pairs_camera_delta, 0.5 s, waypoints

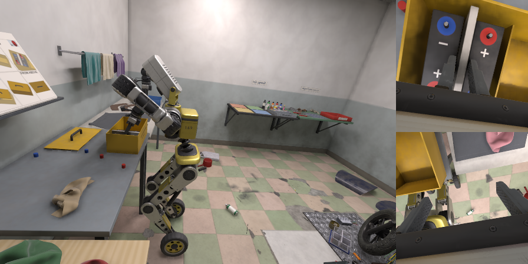R -419 -259 1440, -13 93 35, -13 -37 92, 110. L -459 -3 1166, -54 80 26, -10 -36 93, 22. Base. Camera 1400, 13 -93 -35

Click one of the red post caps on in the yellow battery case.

R: position x=+0 y=+0 z=+0 | L: position x=+1 y=-6 z=-2 rotation rx=+0.1 ry=-0.1 rz=+0.1 grip=+10
